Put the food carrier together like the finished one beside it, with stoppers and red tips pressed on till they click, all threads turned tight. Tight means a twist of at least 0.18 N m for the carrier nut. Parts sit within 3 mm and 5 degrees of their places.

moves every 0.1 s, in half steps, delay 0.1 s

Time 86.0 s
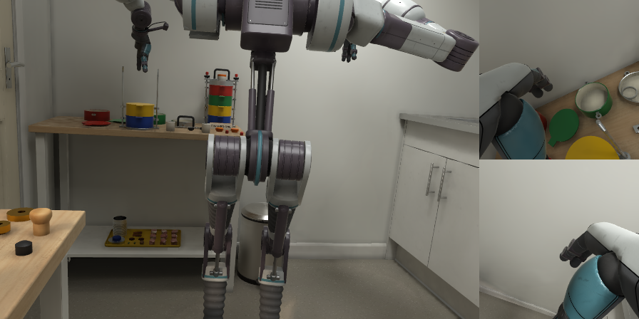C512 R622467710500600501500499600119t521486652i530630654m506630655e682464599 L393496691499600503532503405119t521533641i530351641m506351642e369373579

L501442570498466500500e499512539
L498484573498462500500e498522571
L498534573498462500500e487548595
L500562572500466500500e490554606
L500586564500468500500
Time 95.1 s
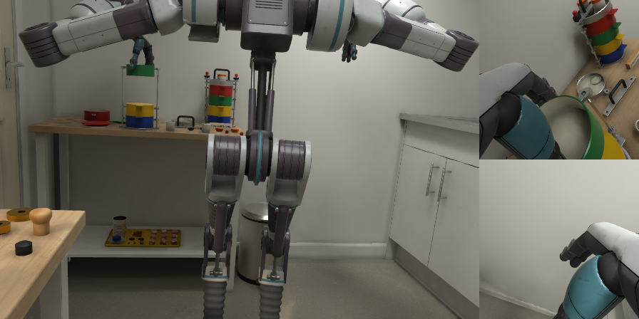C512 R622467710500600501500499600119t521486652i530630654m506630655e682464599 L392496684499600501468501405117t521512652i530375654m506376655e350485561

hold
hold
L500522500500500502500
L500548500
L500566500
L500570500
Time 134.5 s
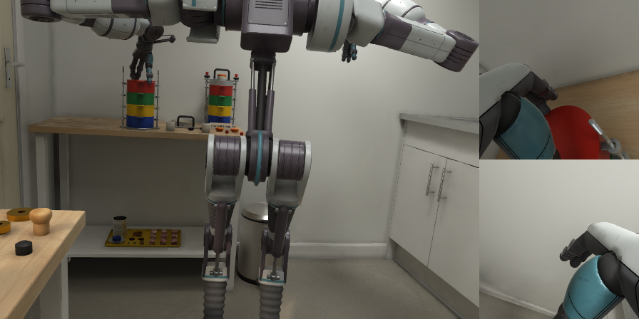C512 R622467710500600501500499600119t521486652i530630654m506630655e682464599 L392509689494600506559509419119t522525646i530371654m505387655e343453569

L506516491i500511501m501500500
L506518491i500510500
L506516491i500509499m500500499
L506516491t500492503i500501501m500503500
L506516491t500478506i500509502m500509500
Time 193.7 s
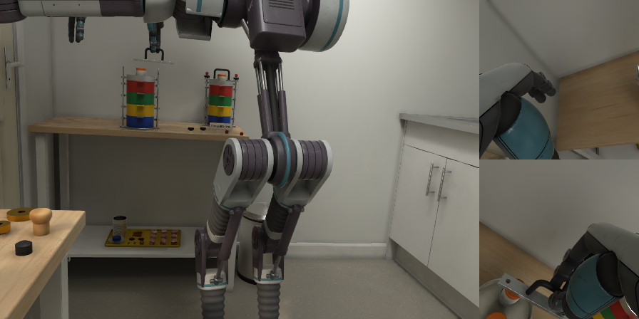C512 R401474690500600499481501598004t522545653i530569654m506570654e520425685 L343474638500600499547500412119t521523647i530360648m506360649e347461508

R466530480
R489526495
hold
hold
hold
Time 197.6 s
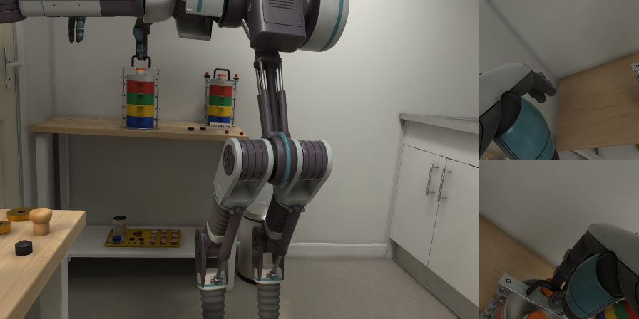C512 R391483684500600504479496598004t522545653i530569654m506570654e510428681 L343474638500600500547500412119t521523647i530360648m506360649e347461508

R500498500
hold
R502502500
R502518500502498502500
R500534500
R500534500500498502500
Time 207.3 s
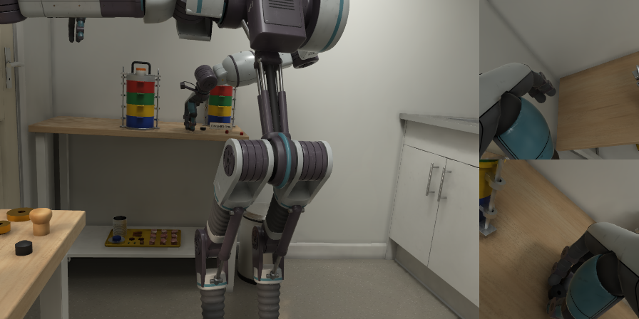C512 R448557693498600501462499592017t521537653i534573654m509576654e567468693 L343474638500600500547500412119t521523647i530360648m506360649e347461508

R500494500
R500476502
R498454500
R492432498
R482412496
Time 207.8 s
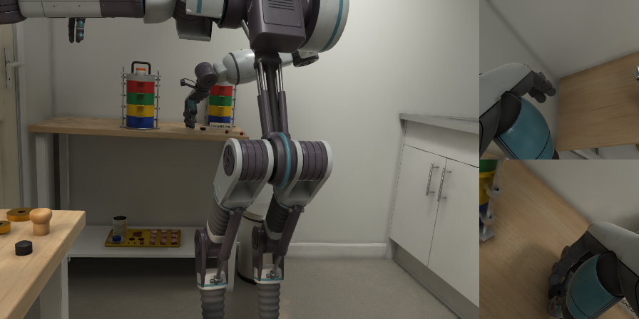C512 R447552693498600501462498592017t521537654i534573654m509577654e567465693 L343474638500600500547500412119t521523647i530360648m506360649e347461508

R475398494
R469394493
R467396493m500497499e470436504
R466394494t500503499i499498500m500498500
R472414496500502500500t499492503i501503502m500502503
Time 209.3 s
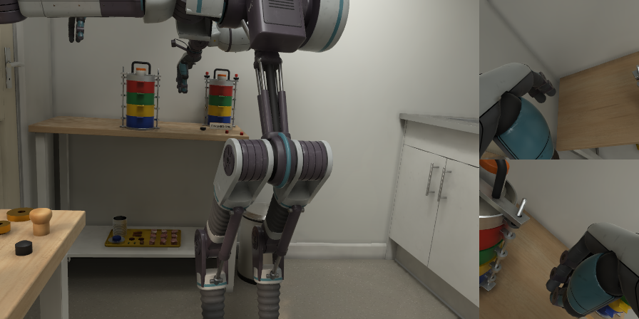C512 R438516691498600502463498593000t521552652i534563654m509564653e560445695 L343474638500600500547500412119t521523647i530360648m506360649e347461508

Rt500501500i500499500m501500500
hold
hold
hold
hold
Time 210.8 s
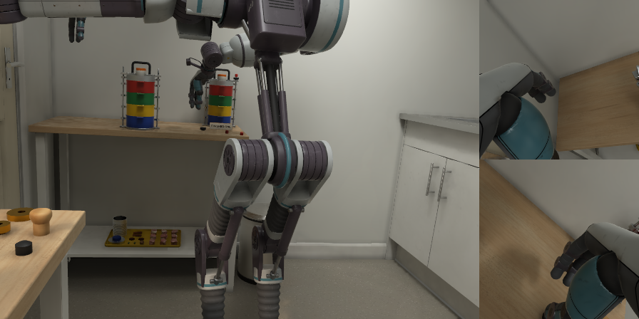C512 R455536699498600502463498593037t521529653i534587655m509587654e578455693 L343474638500600500547500412119t521523647i530360648m506360649e347461508

R537554517
R521540509
R507522504
hold
hold
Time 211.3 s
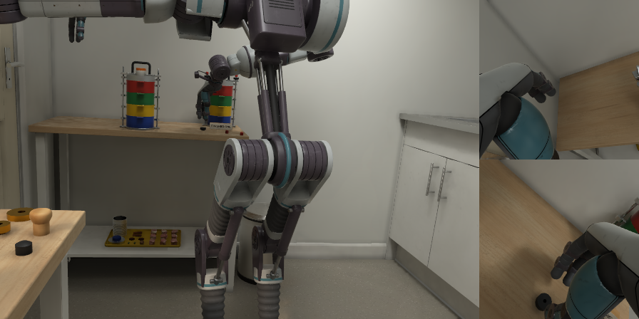C512 R461545702498600501463498593038t521529653i534587655m509587655e583460692 L343474638500600500547500412119t521523647i530360648m506360649e347461508

hold
R500514500500498500500
R500532500
R498544500
R498544500
R500542500
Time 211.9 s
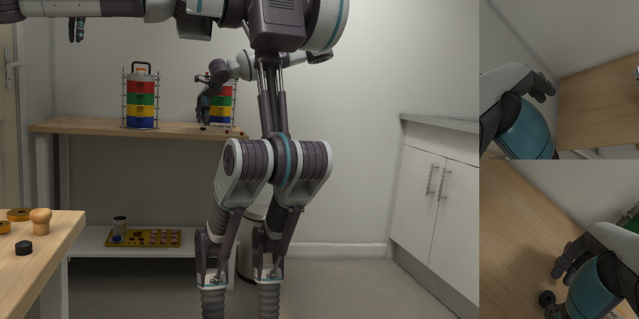C512 R461550702498600501462498592038t521529653i534587655m509587655e582463692 L343474638500600500547500412119t521523647i530360648m506360649e347461508

R500536500
R500520498e492504500
R498506500e496496501
hold
R500502500
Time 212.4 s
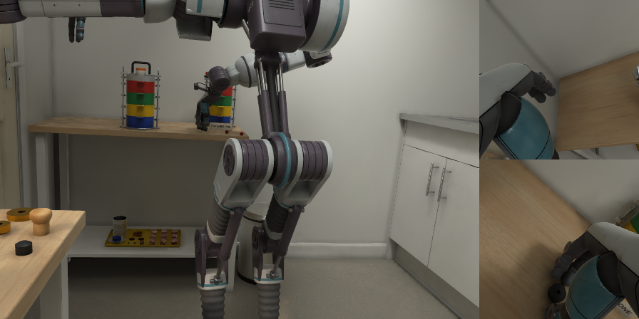C512 R460557702498600501462498592038t521529653i534587655m509587655e581466692 L343474638500600500547500412119t521523647i530360648m506360649e347461508

Rt501501501i500498500m500498500
Rt501504500i500495500m500495500
Rt501505500i500495500m500495500
Rt501506500i500495500m500495500
Ri500495500m500495500
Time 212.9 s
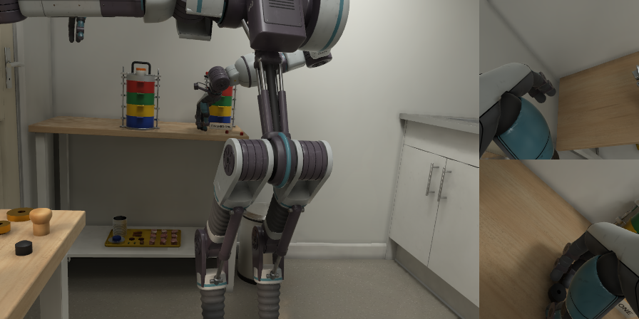C512 R460557702498600501462498592031t521531653i534582655m509583655e581466692 L343474638500600500547500412119t521523647i530360648m506360649e347461508

Rt500505500i500495500m500495500
Rt500505500i500495500m500495500
Rt500506500i500495500m500495500
Rt500506500i500495500m500495500
Rt500502500i500494500m500500499
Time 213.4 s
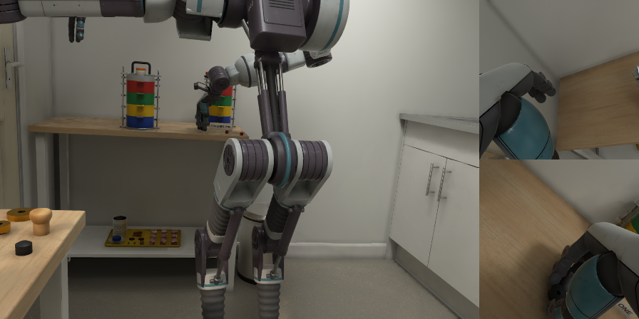C512 R460557702498600501462498592020t521534654i534575655m509576655e581466692 L343474638500600500547500412119t521523647i530360648m506360649e347461508

Rt501507498i499498499m500498499
Rt501512496i499497498m500495497
Rt502518495i498495497m500493497
Rm499493497
Ri499493498
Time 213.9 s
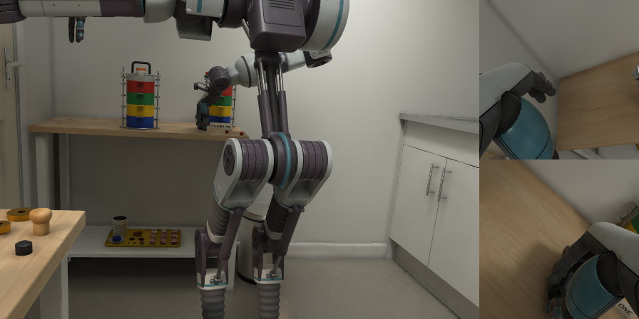C512 R460557702498600501462498592018t521536653i534574654m509576654e581466692 L343474638500600500547500412119t521523647i530360648m506360649e347461508

hold
Rm500493497
hold
hold
hold
R502500500
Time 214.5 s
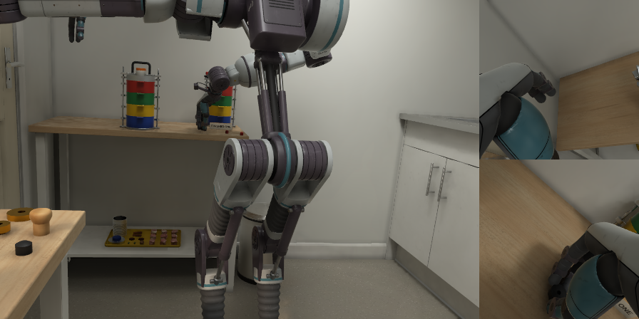C512 R460557702498600501462498592018t521536653i534574654m509576654e581466692 L343474638500600500547500412119t521523647i530360648m506360649e347461508

R502496500
R500492502t501513497i499495499m500494498
R498488500t501511498i499496499
R498486500
R500484500
Rm499494498
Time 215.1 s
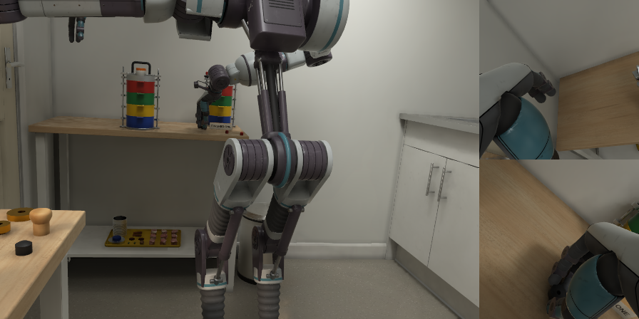C512 R460555702498600501462498592018t521536654i534574655m509576655e581465692 L343474638500600500547500412119t521523647i530360648m506360649e347461508

hold
hold
R500500500
R500494500
R500472500
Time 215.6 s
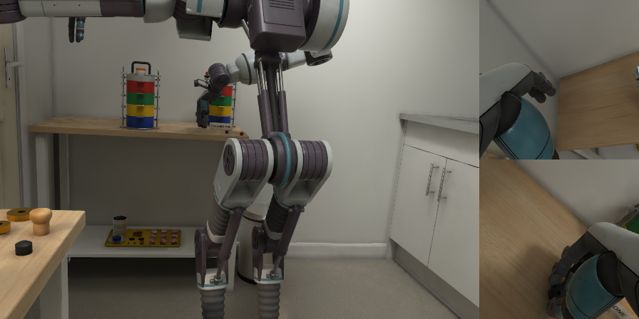C512 R460553702498600501462498592018t521536654i534574655m509576655e581464692 L343474638500600500547500412119t521523647i530360648m506360649e347461508

R498446500
R488416497
R479398493
R461392489500502500500t500512497i499495498
R446398486
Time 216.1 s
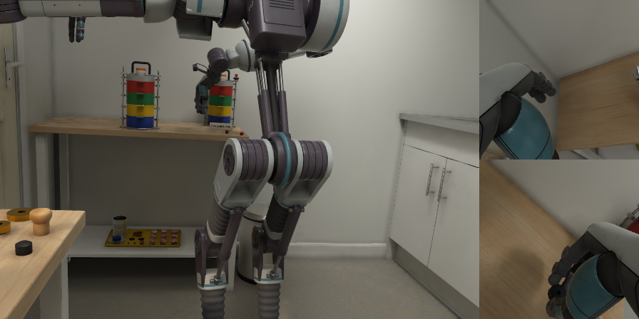C512 R458535701498600502462498593018t521536654i534574655m509576655e581456693 L343474638500600500547500412119t521523647i530360648m506360649e347461508

R430408482500502498500e428446510
R422412482500502498500t501511497e421446507
R419416480i499496499
R419414480500502500500
R421420478
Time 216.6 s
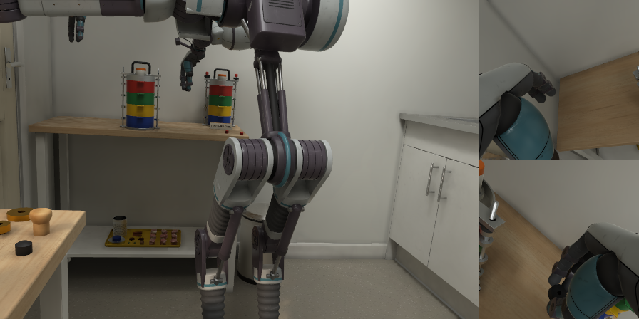C512 R439511697499600502464498593018t520536653i534574654m509576655e564442695 L343474638500600500547500412119t521523647i530360648m506360649e347461508

R419416480502502500500
R419416480502502500500
R420418480502504500500
R420416480
R419418478
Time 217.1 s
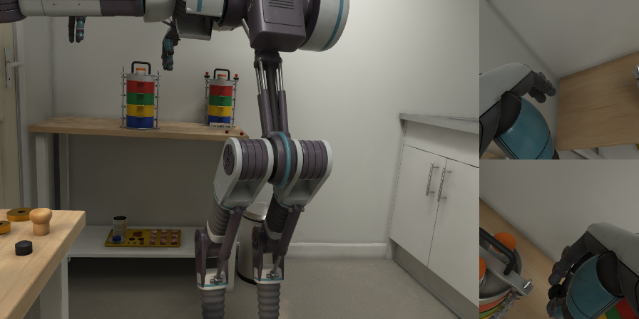C512 R418490691499600503466497594018t520536653i534574655m509576655e543431692 L343474638500600499547500412119t521523647i530360648m506360649e347461508

R417422477502502500500
R413428478
R403444476502502500500
R395462474502504502500
R390490471502504502500t502512497i499495498
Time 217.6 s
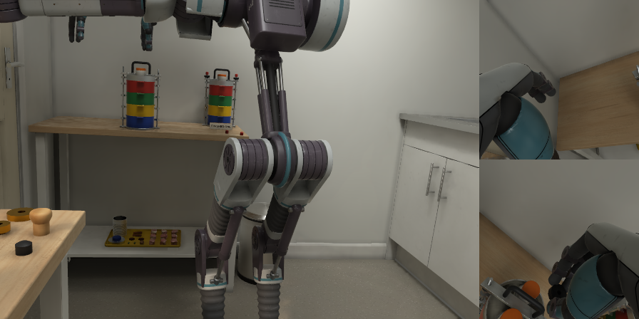C512 R395472686499600503468497595018t520536653i534574655m509576655e520421685 L343474638500600499547500412119t521523647i530360648m506360649e347461508

R394514472t502513497i499494498m500493497
R417552479502502500500t502514496m500492497
R443580487t502515496i499493498
R474584496
R494566501
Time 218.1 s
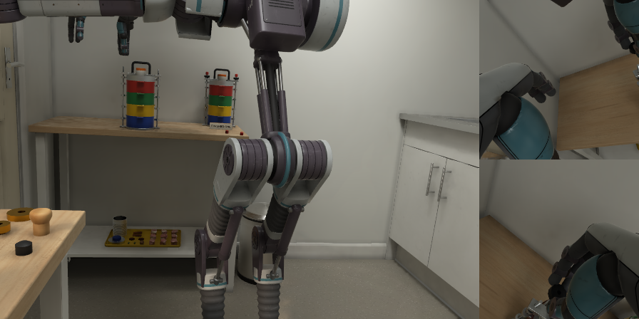C512 R373482680500600503470497595018t521537653i534574654m509576655e497425673 L343474638500600500547500412119t521523647i530360648m506360649e347461508

R503538503
Rt501510498i499496499m499494498
hold
hold
Rt501511497
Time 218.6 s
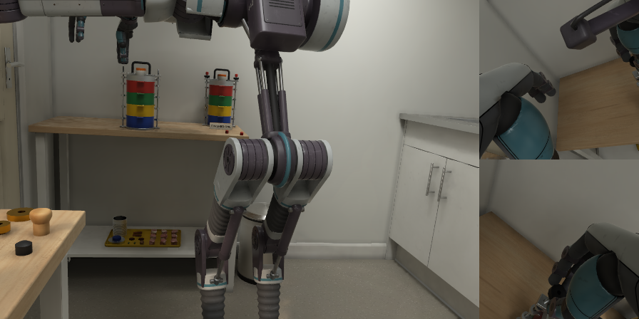C512 R373489680499600504470496595018t521536654i534574655m508576655e496429674 L343474638500600500547500412119t521523647i530360648m506360649e347461508

hold
hold
hold
R500502500
hold
hold
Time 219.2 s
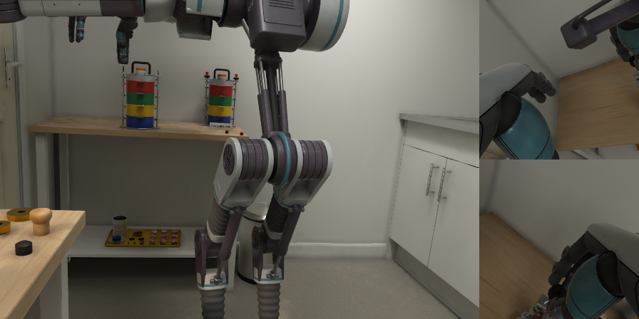C512 R373489680499600504470496595018t521536653i534574655m508576655e496430674 L343474638500600500547500412119t521523647i530360648m506360649e347461508

hold
hold
R500502500502500500500
R498504500504500501500
R498506500
R500508500
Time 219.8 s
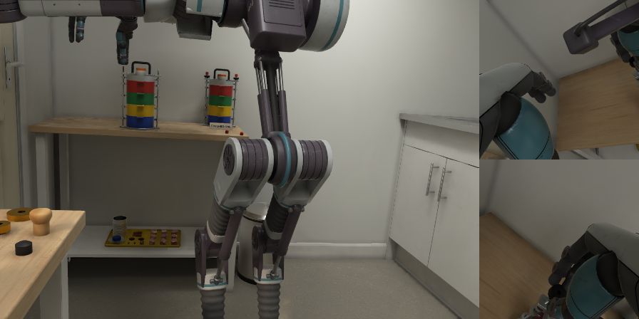C512 R373489680498600505470494595018t521536653i534574655m508576655e496430674 L343474638500600500547500412119t521523647i530360648m506360649e347461508

R500510500
R500510500
R500510500
R500512500e498514502
R500512500e499526504
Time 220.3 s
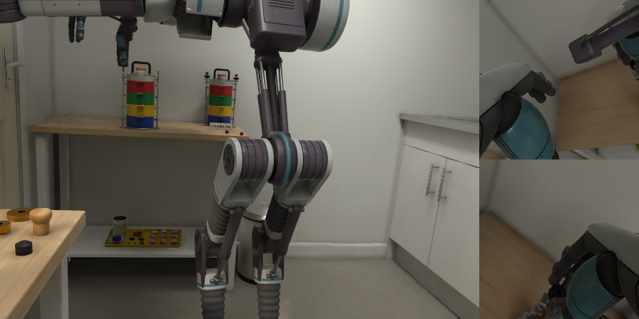C512 R373492680498600506470494595018t521536653i534574655m508576655e496431674 L343474638500600500547500412119t521523647i530360648m506360649e347461508

R500512500e499530504
R500512500e499530504
R500512500e498522502
R500514498i499495498m500493497e500516502
R500508500e498506500
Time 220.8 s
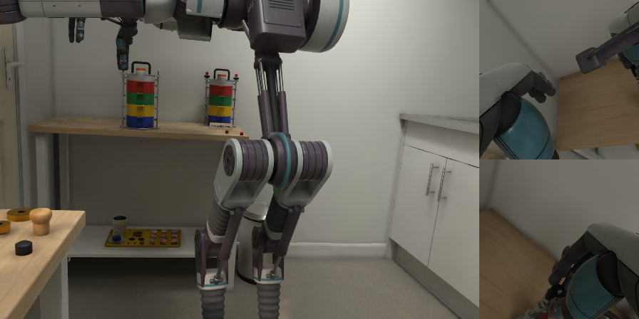C512 R373495680498600505470494595018t521536653i534574655m508576655e496438675 L343474638500600500547500412119t521523647i530360648m506360649e347461508

R500512500
R500506500
hold
R500502500
hold
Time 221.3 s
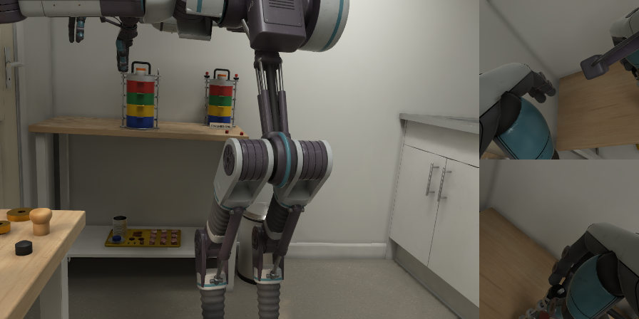C512 R373497680498600505470494595018t521536653i533574654m509576655e496439675 L343474638500600500547500412119t521523647i530360648m506360649e347461508

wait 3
R498500498
hold
hold
Rt500505499i500498500m500497499
Rt501500500i500499500m500499500
Rt500499500i500501500m500501500
R500500498
Rt500499500i500501500m500501500
Rt500499500i500501500
Rt500495500i500505500m500505500
Rt501494500i500510499m500509499
Rt501497500i500508500
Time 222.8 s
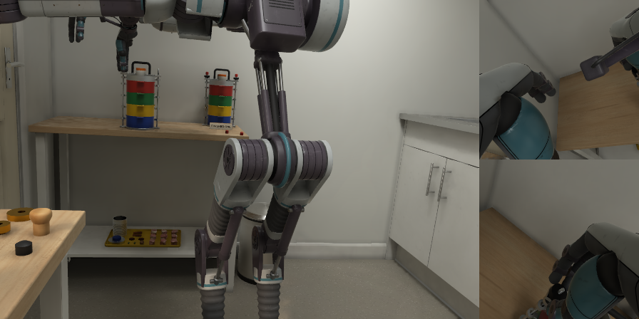C512 R373497680498600506470494595030t521531653i534581654m509583655e496439675 L343474638500600500547500412119t521523647i530360648m506360649e347461508

Rm500503499
hold
hold
R500486500
R500464500
R506438493500500498500
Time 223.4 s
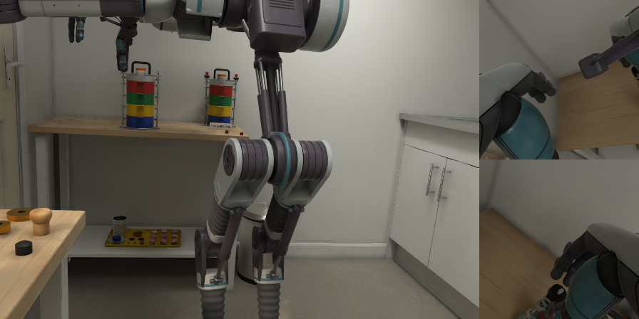C512 R373494680498600505470494595034t521531653i534586655m509586654e496437675 L343474638500600500547500412119t521523647i530360648m506360649e347461508

R517420481499496496500
R535432463498490489500
R556472445497484485500
R567512431496480483500e531498519
R569532431496480481500e529510519
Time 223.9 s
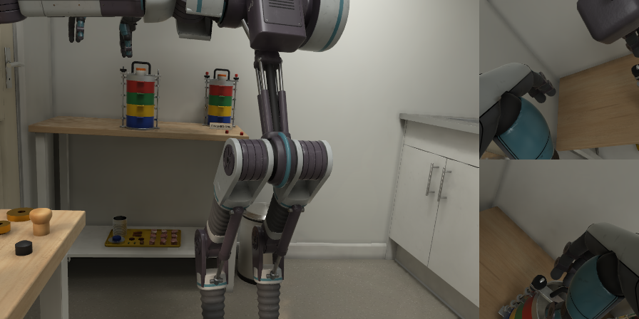C512 R384483669507600505460498592034t521531653i534586655m509586654e502429677 L343474638500600500547500412119t521523647i530360648m506360649e347461508

R569542431496480481500
R567544429494482480500
R570548428492482480500
R569546430492480480500
R569546430492480480500
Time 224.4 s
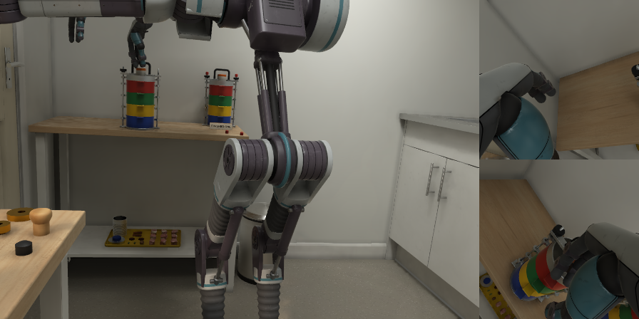C512 R403494651522598504446509583034t521531653i534586655m509586654e508432681 L343474638500600500547500412119t521523647i530360648m506360649e347461508

R569546430492482482500
R567546429490482481500
R569544430490482481500
R569546430490482481500e505528505
R569546430490482481500e503536505
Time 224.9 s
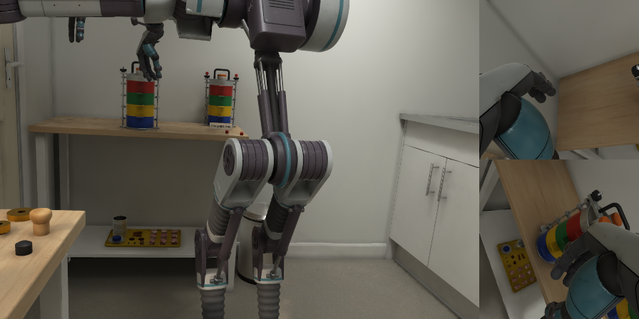C512 R421505633536593502435523572034t521531653i534586655m509586654e510436683 L343474638500600500547500412119t521523647i530360648m506360649e347461508

R567546429488482481500e500534502
R567546429488482481500e496532499
R567546429488484481500
R567546429488484481500
R559538439489486485500
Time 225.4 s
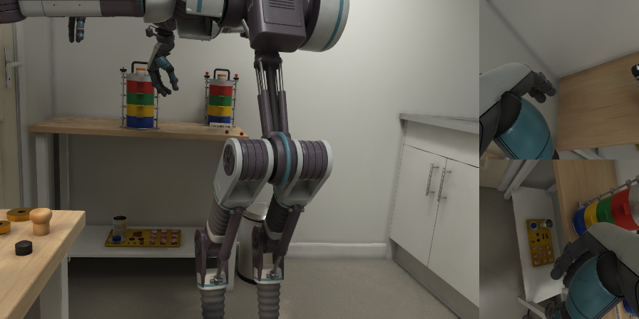C512 R438515617549587500430539560034t521531653i534586655m509586654e510443683 L343474638500600500547500412119t521523647i530360648m506360649e347461508

R546530453490490488500
R529520472494494492500
R513508487
R503502497498500498500
hold
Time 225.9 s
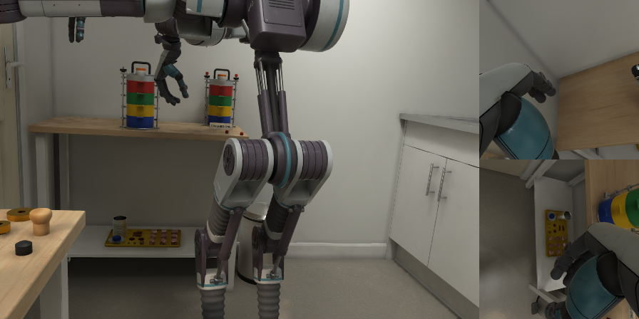C512 R446520608555584499429547553034t521531653i534586655m509586654e509448682 L343474638500600500547500412119t521523647i530360648m506360649e347461508

hold
Li500501501
Lt500498501i501503502m500502501
Lt500495503i502506504m501505503
Lt500491505i503510506m503508505
Lm503508504
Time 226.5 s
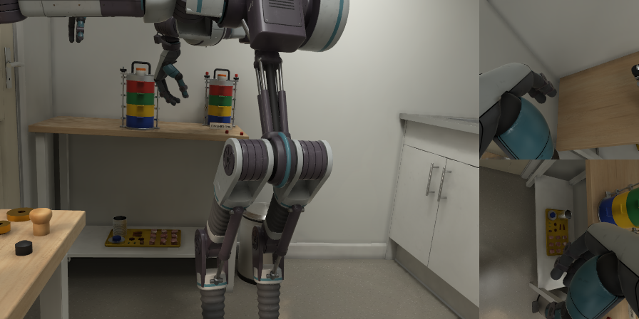C512 R446520608555583499430547553034t521531653i534586655m509586654e509448682 L343474638500600500547500412119t521521648i532364650m506363651e347461508

Li502504502m502505503
hold
hold
hold
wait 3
L503526495t500493501i500506501m500503500
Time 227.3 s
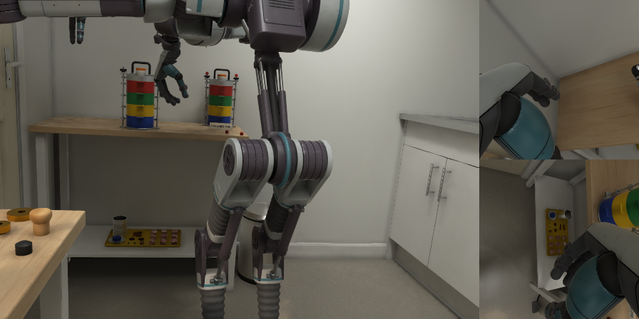C512 R446520608555583499430547553034t521531653i534586655m509586654e509448682 L343474638500600500547500412119t521514652i534370653m509369655e347461508

L507556487500498500500t500489501i500509501m500506500
L511586480500496500500t500487501i500511501m500509500
L514602476500494500500t500488500i500510500m500510500
L514612476500494500500t500489500i500510500m500511500
L514614474500496500500t500489500i500511500m500511500e534564458
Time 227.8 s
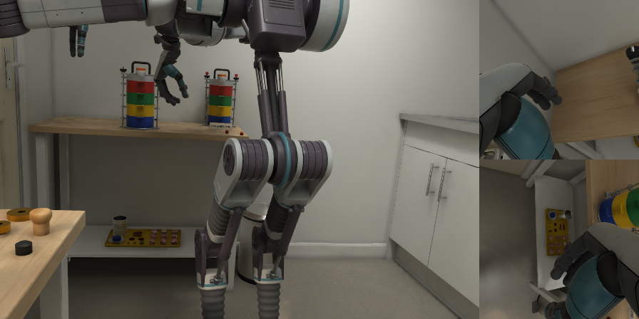C512 R446520608555583499430547553034t521531653i534586655m509586654e509448682 L345489634500600500550500413100t521500653i534382655m509378654e351472503

L516612475500496500500t500491500i500511500m500511500
L514614474500494500500t500492500i500511500m500511500
L514612476500494500500i500505500m500511500
L514614474500496500500t500496500i500505500m500505500
L516612473500496500500t500497500m500505500e542546460
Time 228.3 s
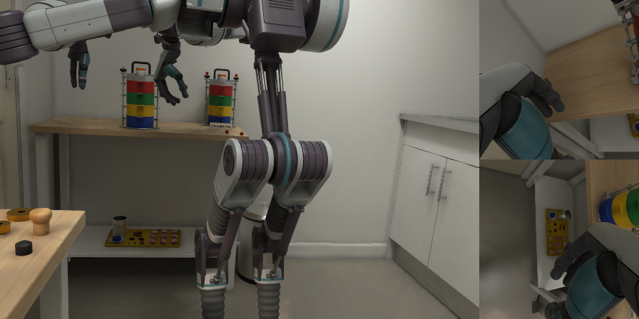C512 R446520608555583499430547553034t521531653i534586655m509586654e509449682 L349519628500600499554500416069t521486653i534398655m509396654e360488493

L517612471500494500500t500493500i500505500e544542461
L515610471500494500500t500501500i500501500m500501500e545544463
L515612469500496500500t500496500i500503500m500503500e549546464
L516612467502496500500t500502500i500499500m500501500e551544464
L516608465502494500500
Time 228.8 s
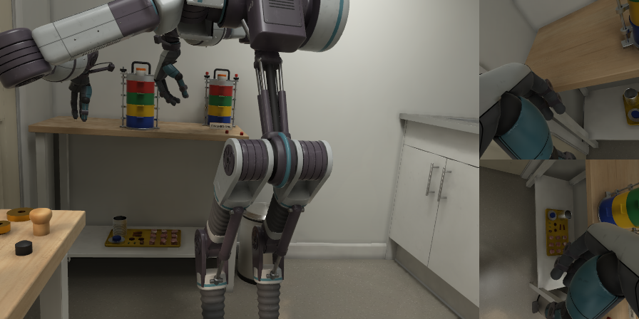C512 R446520608555583499430547553034t521531653i534586655m509586654e509448682 L353551620500600499557500418060t521482653i534402655m509401655e374502482

L519608463
L519608463500496500500
L519608461500496500500
L519608459500494500500
L520606457
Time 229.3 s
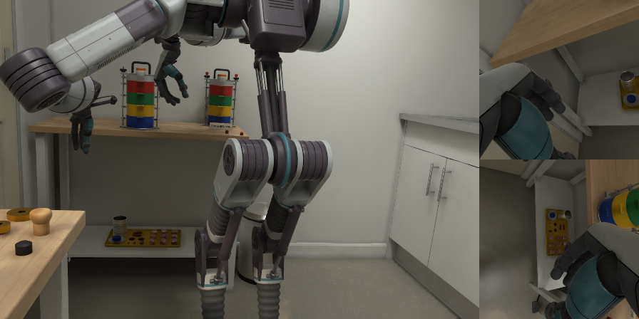C512 R446520608555583499430547553034t521531653i534586655m509586654e509449682 L358579610500600500561500421062t521483653i534401655m509401655e390513474

L520606455500496500500e561534475
L519604453500496500500e561532477
L521604453500496500500e562532479
L521604451502496500500e566532482
L522602450502496500500e565530484
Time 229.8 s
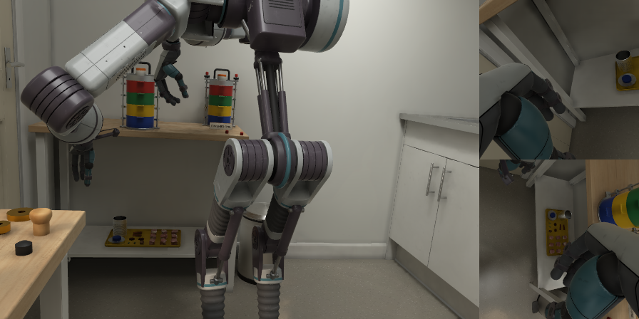C512 R446520608555583499430547553034t521531653i534586655m509586654e509449682 L363604599500600499563499423062t521483653i534401655m509401655e402520470

R500500500 L522604448500496500500e564532488
L522602450500496502500e563532494
L522602450500496502500
L522600450500496500500
L522602448500494500500
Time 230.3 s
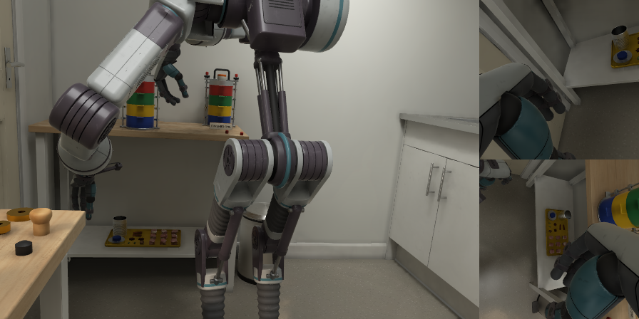C512 R446520608555583499430547553034t521531653i534586655m509586654e509448682 L368631586500600500566500425062t521483653i534401655m509401655e418528467

L522602448
L522602448500496500500
L522600450500496500500
L522600450500496500500
L521596451500496502500
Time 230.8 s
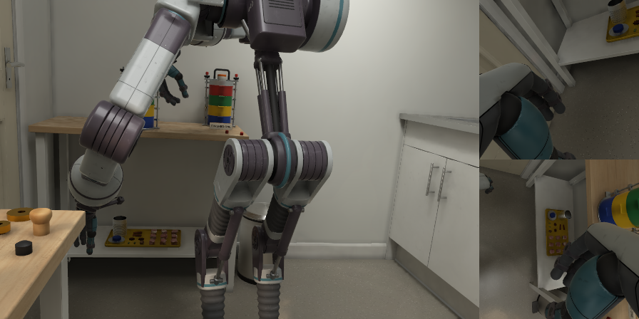C512 R446520608555583499430547553034t521531653i534586655m509586654e509449682 L374657572500600500569500427062t521483653i534401655m509401655e432536470

L517580459500496502500
L514558473
L505530485
hold
hold
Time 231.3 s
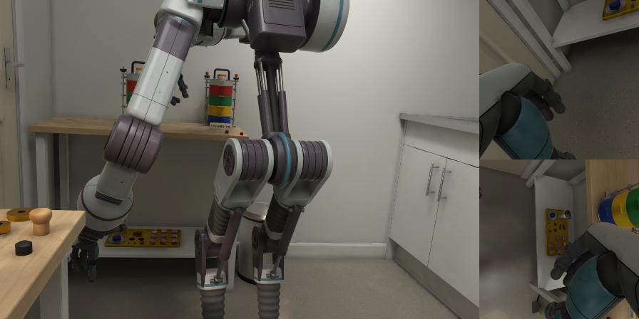C512 R446520608555583499430547553034t521531653i534586655m509586654e509449682 L378675563500600500570500429062t521483653i534401655m509401655e441543475

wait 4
L498498500
hold
hold
hold
R500502500 L500504498
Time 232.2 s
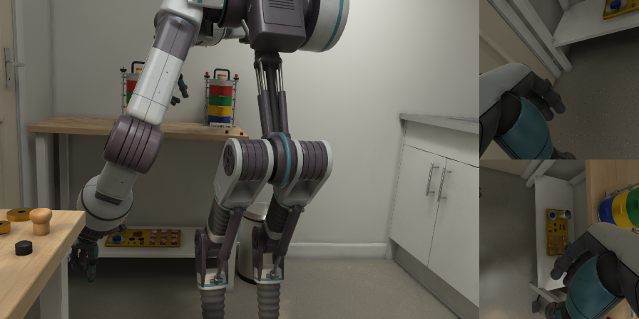C512 R446520608555583499430547553034t521531653i534586655m509586654e509449682 L378675563500600500570500429062t521483653i534401655m509401655e441543475

R500512500e500510502 L501512494e500508500
R500524500498500500500e497522503 L503522495e502520498
R500534498e497534505 L503532495e506532499
R500540500e494540507 L500540498e507540504
R500548500e493548505 L500548498498500500500e506546508
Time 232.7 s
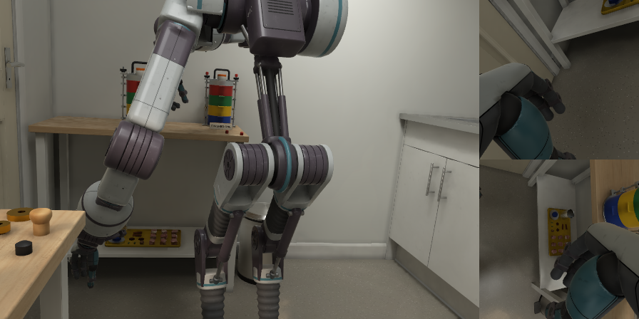C512 R446526608555583498430548553034t521531653i534586655m509586654e508453683 L378681562500600500570500429062t521483653i534401655m509401655e442546475

R500554500e493552505 L500554500e506548512
R500548500e493548505 L500548502e504546509
R500546500e495546505 L500546500e505542507
R500540500e495542505 L500540500e503540505
R500538500e495540505 L500538502e503538503
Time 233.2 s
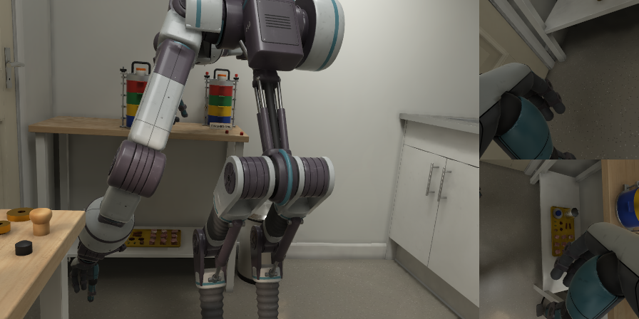C512 R446540608556583498430548553034t521531653i534586655m509586654e506468685 L378694562500600499570499429062t521483653i534401655m509401655e443560478

R500540500e495542505 L498540500e503540503
R500544500e495546505 L500544500e503542505
R500546500e495546505 L500546500e503542507
R500542500e495544505 L500542502e503540505
R500542500e495544505 L500542500e503540505
